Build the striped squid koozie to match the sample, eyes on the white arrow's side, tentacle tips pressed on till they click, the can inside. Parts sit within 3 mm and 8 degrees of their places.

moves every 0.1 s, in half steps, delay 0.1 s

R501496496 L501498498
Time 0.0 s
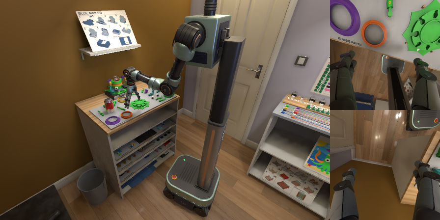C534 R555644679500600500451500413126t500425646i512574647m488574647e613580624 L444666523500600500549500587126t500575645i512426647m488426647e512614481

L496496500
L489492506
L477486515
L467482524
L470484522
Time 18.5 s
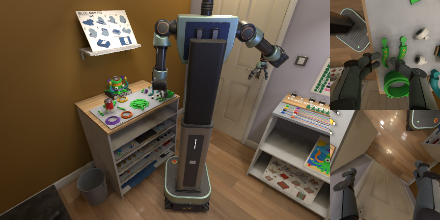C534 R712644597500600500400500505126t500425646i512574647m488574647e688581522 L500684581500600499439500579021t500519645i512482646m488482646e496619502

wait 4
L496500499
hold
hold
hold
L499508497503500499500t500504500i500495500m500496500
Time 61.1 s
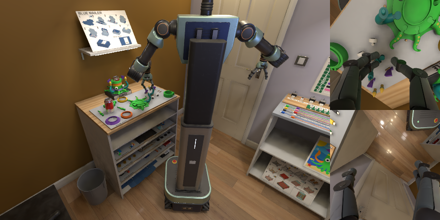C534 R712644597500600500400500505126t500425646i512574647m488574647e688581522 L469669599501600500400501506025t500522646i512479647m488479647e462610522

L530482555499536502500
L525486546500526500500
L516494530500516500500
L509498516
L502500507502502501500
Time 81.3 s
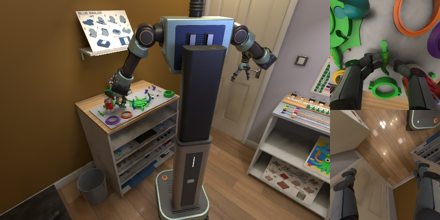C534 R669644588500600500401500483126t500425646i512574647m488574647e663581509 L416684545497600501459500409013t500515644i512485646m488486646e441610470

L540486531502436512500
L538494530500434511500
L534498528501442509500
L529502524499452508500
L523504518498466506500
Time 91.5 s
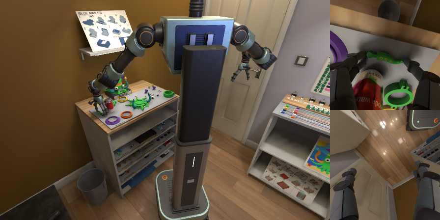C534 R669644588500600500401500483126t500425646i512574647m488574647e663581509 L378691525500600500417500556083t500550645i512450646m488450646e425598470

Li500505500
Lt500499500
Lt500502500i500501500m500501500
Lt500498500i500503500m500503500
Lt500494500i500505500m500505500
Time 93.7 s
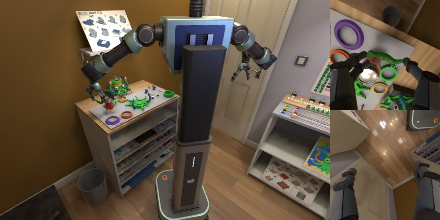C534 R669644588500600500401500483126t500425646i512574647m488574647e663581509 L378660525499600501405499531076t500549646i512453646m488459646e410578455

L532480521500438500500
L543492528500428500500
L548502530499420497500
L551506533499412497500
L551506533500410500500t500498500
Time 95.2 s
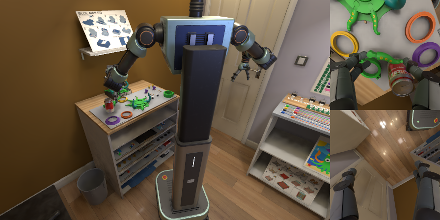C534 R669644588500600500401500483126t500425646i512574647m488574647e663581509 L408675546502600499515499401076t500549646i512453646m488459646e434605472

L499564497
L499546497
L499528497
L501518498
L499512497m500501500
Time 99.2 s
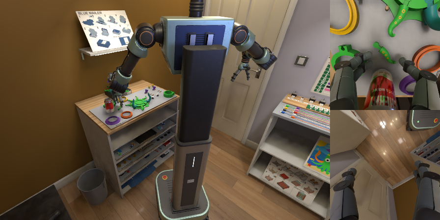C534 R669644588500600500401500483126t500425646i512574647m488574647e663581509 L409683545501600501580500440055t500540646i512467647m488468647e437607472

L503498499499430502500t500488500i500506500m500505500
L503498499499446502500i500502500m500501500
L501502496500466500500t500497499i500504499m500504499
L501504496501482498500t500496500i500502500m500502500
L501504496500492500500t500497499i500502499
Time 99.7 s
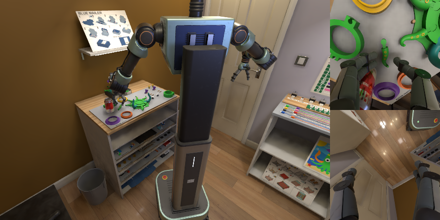C534 R669644588500600500401500483126t500425646i512574647m488574647e663581509 L410684545500600501599500487034t500527645i512476647m488476646e437608472

L501500498500498500500t500494499i500504499m500503500
Lt500499500i500501500m500501500
Lt500497500i500503500m500503500
L499500497t500501501i500498501m500499501
L498508499
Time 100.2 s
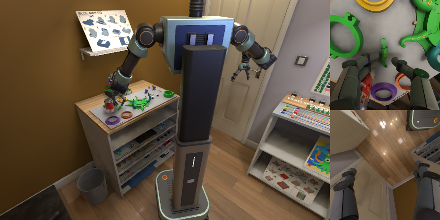C534 R669644588500600500401500483126t500425646i512574647m488574647e663581509 L410684545500600500599500489026t500523645i512479646m488479646e437608472

L500518500m500498500
L500524500
L499526497
L499520497
L499512497
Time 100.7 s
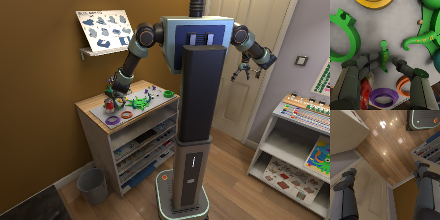C534 R669644588500600500401500483126t500425646i512574647m488574647e663581509 L410690545500600500599500489029t500524646i512477647m488477647e440609475

L498504499
hold
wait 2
Lt500495500i500505500m500505500
hold
Lt500494500i500506500m500505500
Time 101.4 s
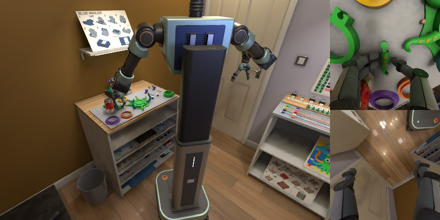C534 R669644588500600500401500483126t500425646i512574647m488574647e663581509 L410691546500600500599500489023t500520646i512480647m488480647e440609475

Lt500494500i500506500m500505500
Lt500495500i500506500m500505500
Lt500497500i500503500m500505500
Lt500495498i500504498m500503499
L501500498t500488495i500509496m500507497
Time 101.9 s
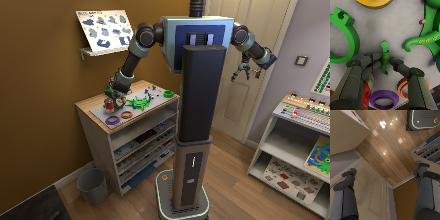C534 R669644588500600500401500483126t500425646i512574647m488574647e663581509 L410691546500600500599500489015t500517646i512484647m488484647e440609475

Lt500481491i500514494m500512494
Lt500480491i500515494m500514494
Li500516494
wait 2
L501492498
L504482500
L516470508498496499500
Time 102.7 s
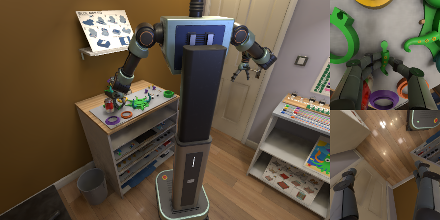C534 R669644588500600500401500483126t500425646i512574647m488574647e663581509 L410690546500600500599500489013t500515645i512485647m488485646e440609475

L531460519498488499500
L555464535496470500500
L578474548494452500500
L592484549493440497500
L600486546493430497500
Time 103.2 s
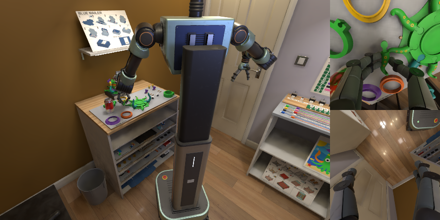C534 R669644588500600500401500483126t500425646i512574647m488574647e663581509 L424682555501600497599499516013t500515645i512485647m488485646e449612483

L603488528493426497500
L603490511494426493500
L599492494494432493500
L592492485496440494500
L581498480498452495500
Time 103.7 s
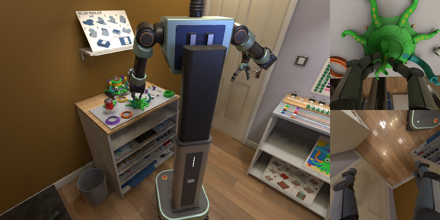C534 R669644588500600500401500483126t500425646i512574647m488574647e663581509 L453680560509599494567498574013t500515645i512485647m488485646e466617484

L568504481498464495500
L553512486498476495500
L534518490499490497500
L518518492
L506514496500498500500
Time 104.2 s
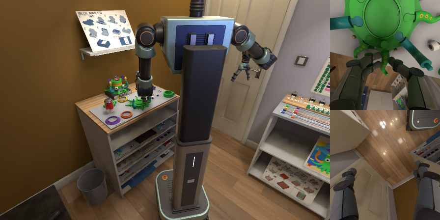C534 R670644588500600500401500483126t500425646i512574647m488574647e663581509 L468682556513599495547498588013t500515645i512485647m488485646e474619481

L501508498
L499502497
hold
hold
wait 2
L497498497
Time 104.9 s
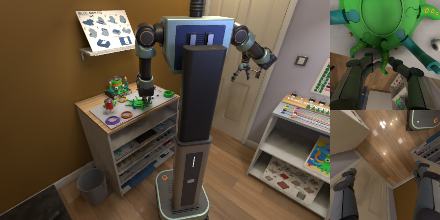C534 R669644588500600500401500483126t500425646i512574647m488574647e663581509 L469684556513599495547498588013t500515645i512485647m488485646e475619481

hold
hold
hold
L496502499
L496506499
L496506499502500501500
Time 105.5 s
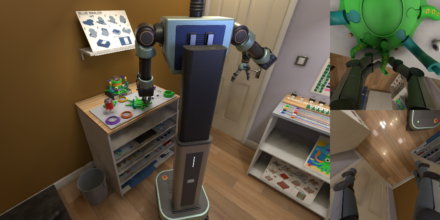C534 R669644588500600500401500483126t500425646i512574647m488574647e663581509 L468685556513599495547498588013t500515645i512485647m488485646e474619481

L496504499
L496502499
L496500499
L496500499499500502500
L498502499500500504500
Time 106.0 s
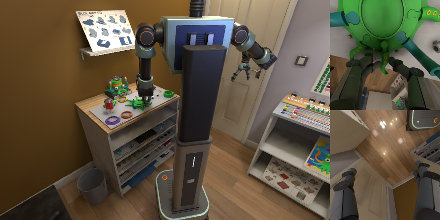C534 R669644588500600500401500483126t500425646i512574647m488574647e663581509 L468686556512599495547498588013t500515645i512485647m488485646e474619481

L499504497504500506500
L499504497505500509500
L499502497
hold
hold
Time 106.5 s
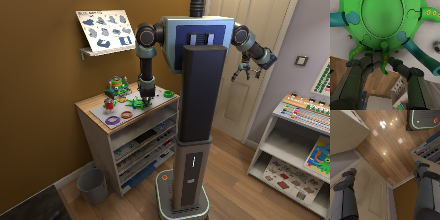C534 R670644588500600500401500483126t500425646i512574647m488574647e663581509 L468687556508600498547498588013t500515645i512485647m488485646e477619479

L501506498502500505500
L501512496505500510500
L501512496505500510500
L501510496503500508500
L501508498502500505500
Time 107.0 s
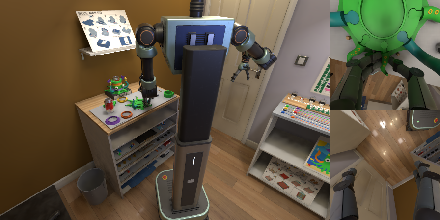C534 R669644588500600500401500483126t500425646i512574647m488574647e663581509 L468689556501600500547499588013t500515645i512485647m488485646e481620478

hold
L498502499
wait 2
Lt500486494i500512495m500510496
Lt500495498i500504499m500504499
Lt500501500i500499500m500499500
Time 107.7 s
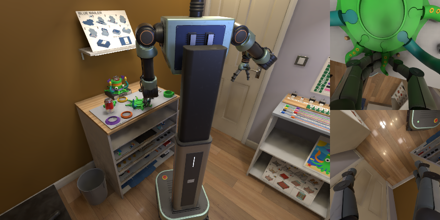C534 R669644588500600500401500483126t500425646i512574647m488574647e663581509 L468690556499600501547500588016t500516645i512484647m488484646e481620478

Lt500502500i500498500m500498500
Lt500503500i500497500m500497500
L499500497t500504500i500496500m500496500
hold
Lm500499500
Li500498500
Li500498500
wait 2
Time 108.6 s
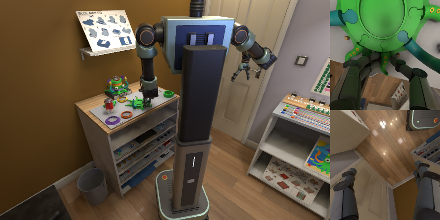C534 R669644588500600500401500483126t500425646i512574647m488574647e663581509 L468690556500600501547500588024t500521646i512479647m488480646e481620478

L497490497i500501500
L496480494
L488464480501502498500i500501500
L479454461503506499500m500499500
L463464431506514496500t500501500
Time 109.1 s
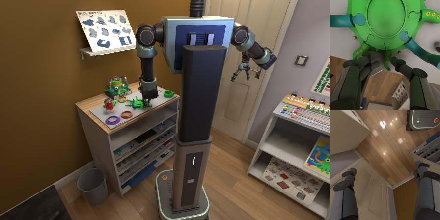C534 R669645589500600500401500483126t500425646i512574647m488574647e663581509 L466683552500600502549498587024t500521646i512480647m488480646e479620472

L447482406509522493500
L435496397513528490500
L428502394513534488500
L420504404511536487500
L415504415512538485500
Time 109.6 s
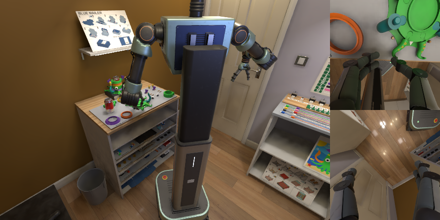C534 R669644588500600500401500483126t500425646i512574647m488574647e663581509 L449682526510599511570485570025t500522646i512480647m488480646e449610442

L406504427511538483500
L400504437510534485500
L398504447510530487500
L406502454507524488500
L421502465504518491500
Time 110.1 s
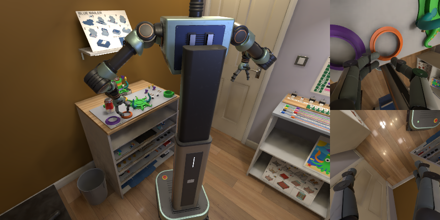C534 R669644588500600500401500483126t500425646i512574647m488574647e663581509 L423683510527595514585470544025t500522646i512480647m488480646e420584436

L440504472502512494500
L459504479503508497500
L479506487
L490504492500502500500
hold
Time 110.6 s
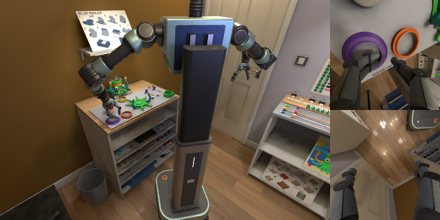C534 R669644588500600500401500483126t500425646i512574647m488574647e663581509 L413684505531594514586466537025t500522646i512480647m488480646e417581438

hold
hold
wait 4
L502508501t500495500i500505500m500505500
L504516501
L502522501t500499500i500501500m500501500
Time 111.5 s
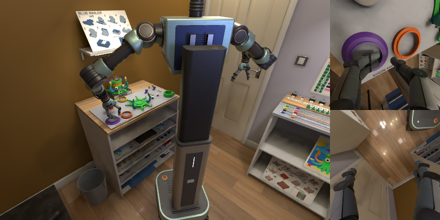C534 R669644588500600500401500483126t500425646i512574647m488574647e663581509 L414686506531594513586466537019t500518646i512483647m488482647e419584438

L500524500t500494498i500504499m500504499
L503520499t500499500i500501500m500501500
L503512499t500495499i500504499m500504499
Lt500492497i500507498m500506498
Lt500501501i500499501m500500501
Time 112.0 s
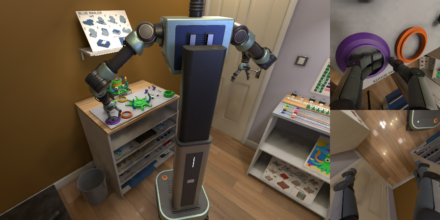C534 R669644588500600500401500483126t500425646i512574647m488574647e663581509 L414691506531594513586466537009t500513644i512487646m488487645e422589439

L499500497i500497501m500498501
Li500496501
Lt500497501i500503501m500503501
Lt500495500
Lt500494499i500504500m500504500
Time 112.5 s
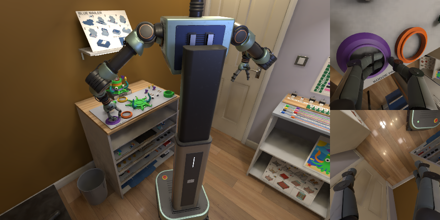C534 R669644588500600500401500483126t500425646i512574647m488574647e663581509 L414691506531594513587466537008t500513646i512488647m488488647e422589439

Lt500500499i500506500m500505500
Lt500498499i500502499m500501499
Lt500495498i500504498m500503498
Lt500491497i500505497m500505497
Lt500490496i500506497m500506497
L501500498m500506498
Lt500493497i500506497
hold
Li500506498
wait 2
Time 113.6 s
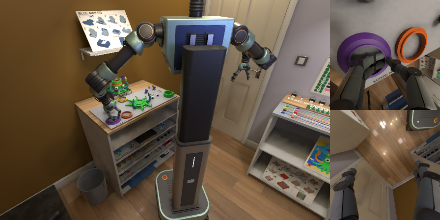C534 R669644588500600500401500483126t500425646i512574647m488574647e663581509 L414691506531594513586466537002t500510645i512491646m488491646e422589439

L501496498
L501486498
L498468499
L503450499
L526446504
L554450511
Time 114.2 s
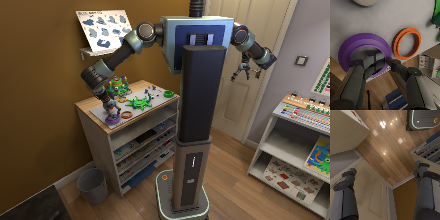C534 R669644588500600500401500483126t500425646i512574647m488574647e663581509 L415683506531594513587467537002t500510645i512491646m488491646e416579437

L586460517
L608470521
L618474523
L617474531
L605472546
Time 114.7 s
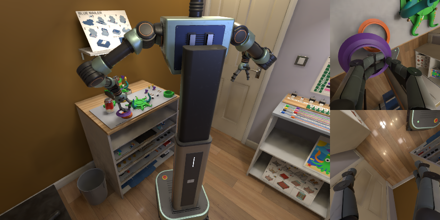C534 R669644588500600500401500483126t500425646i512574647m488574647e663581509 L441674512530594513587467537002t500510645i512491646m488491646e422585433

L592468566
L569468587
L544470606
L517472616
L496474614
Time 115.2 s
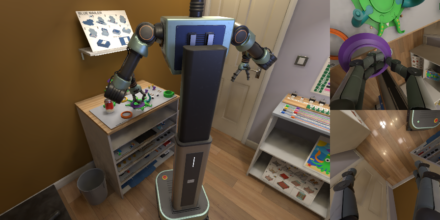C534 R669644588500600500401500483126t500425646i512574647m488574647e663581509 L460666535531594514586466537002t500510645i512491646m488492646e446611451

L486476611
L485478604
L486486589
L488502568
L493536540
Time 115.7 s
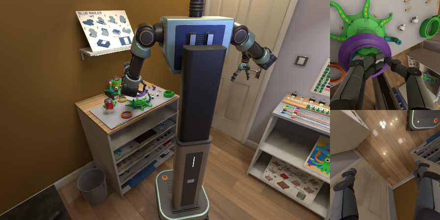C534 R669644588500600500401500483126t500425646i512574647m488574647e663581509 L457661564531594513586466537002t500510645i512491646m488492646e453614479

L497568514
L498576499
L497568497
L497552497
L499534497
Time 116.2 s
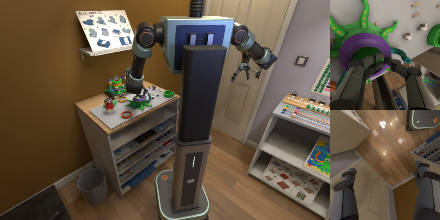C534 R669644588500600500401500483126t500425646i512574647m488574647e663581509 L456679567531594513586466537002t500510645i512491646m488492646e457615483

L499520497
L499510497
hold
L497500497
hold
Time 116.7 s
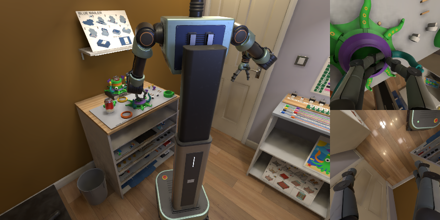C534 R669644588500600500401500483126t500425646i512574647m488574647e663581509 L457683567531594513586466537002t500510645i512491646m488492646e458615483

hold
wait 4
L496496499
hold
hold
hold
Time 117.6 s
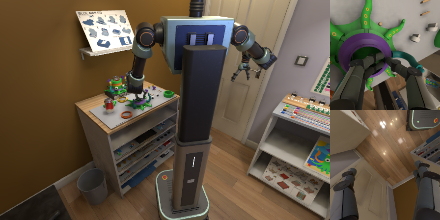C534 R669644588500600500401500483126t500425646i512574647m488574647e663581509 L456683567531594513586466537002t500510645i512491646m488492646e458615483

L501502498499500502500
L500506500498500506500
L498506499
L499506497
L499506497
L499504497
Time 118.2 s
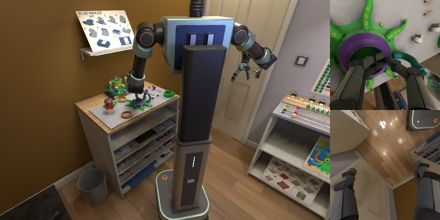C534 R669644588500600500401500483126t500425646i512574647m488574647e663581509 L456685568528595512587469538002t500510645i512491646m488492646e459615484

L499502497
L501502498
L501502498
L499504497
hold
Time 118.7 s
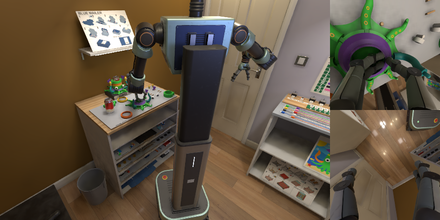C534 R669644588500600500401500483126t500425646i512574647m488574647e663581509 L456685568528595513587469538001t500510645i512491646m488492646e459615484

hold
Lt500495498i500504498m500504498
Lt500498500i500501500m500501500
Lt500501500i500499500m500499500
Lt500502499i500497500m500497500
Lt500503500i500496501m500496500
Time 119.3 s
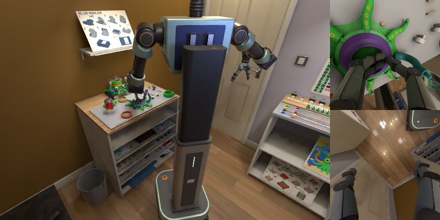C534 R669644588500600500401500483126t500425646i512574647m488574647e663581509 L456686568528595513587469538003t500512645i512492645m488491646e459615484

Lt500503500i500496501
Lt500502500i500495501
hold
L499498497i500494502
L499492497i500494502
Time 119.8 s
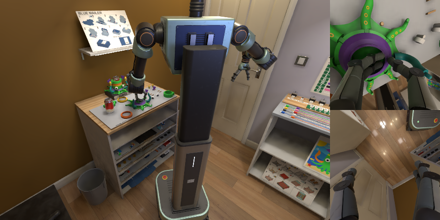C534 R669644588500600500401500483126t500425646i512574647m488574647e663581509 L456686568528595513587469538008t500514645i512490644m488488646e459615484

L497484501m500499500
L496470511t500501500i500499500m500498500
L493458523
L491462533t500501501m500498501
L490476537
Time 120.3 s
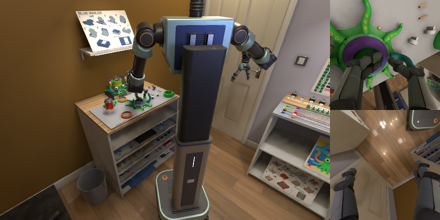C534 R669644588500600500401500483126t500425646i512574647m488574647e663581509 L455679571528595513587469538012t500515645i512485646m488486646e458614488

L490484531i500500501
L493490519
hold
hold
hold
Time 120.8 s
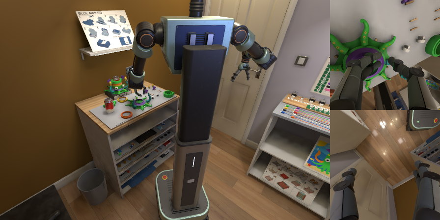C534 R669644588500600500401500483126t500425646i512574647m488574647e663581509 L454676577528595512587469538014t500516646i512485647m488485647e457612493

hold
B500500499
B500502491
B499505477
B499508462
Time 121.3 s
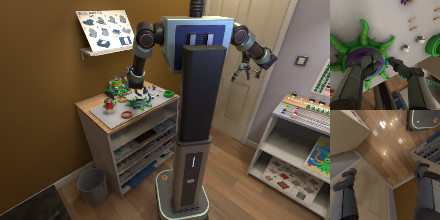C534 R671644586500600500401500485126t500425646i512574647m488574647e664581505 L456676579529595512588469536014t500516646i512485647m488485647e458612496

B499511449
B498513438
B498515432
B498515431
L498498499 B499514434
